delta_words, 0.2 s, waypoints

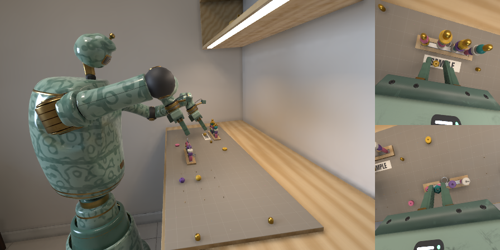R -24 261 887, 40 91 4, 10 0 -99, 17. L 77 326 1168, 48 88 5, 10 0 -99, 30. Base. Camera 391, -2 25 97, 100 8 0

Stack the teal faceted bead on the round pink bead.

R down 1 close 6 L down 2 tipaway 0 B500500500
